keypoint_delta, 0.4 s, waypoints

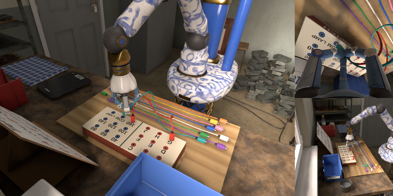R -57 430 533, 12 99 -5, 92 -13 -37, 1, tips 0 -7 130, 9 3 133, -8 3 133. Base. Camera 521, 2 58 82, 100 -3 0

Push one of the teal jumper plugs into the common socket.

R499508495501499499493501502t500505497i489496492m511495492 B500500500
